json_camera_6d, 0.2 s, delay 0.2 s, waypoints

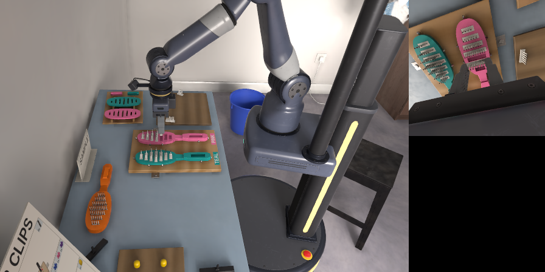R -140 -34 1051, -7 77 64, -9 -64 76, 34. Base. Camera 717, 8 -77 -63
{"arm": {"position": [-0.140, -0.034, 1.051], "rotation": [-0.993, 0.006, -0.118, -0.095, -0.639, 0.763], "gripper": 0.034}, "base": [0.000, 0.000, 0.000]}

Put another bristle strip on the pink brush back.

{"arm": {"position": [-0.141, -0.023, 1.059], "rotation": [-0.993, 0.003, -0.120, -0.095, -0.637, 0.765], "gripper": 0.001}, "base": [0.000, -0.001, -0.001]}
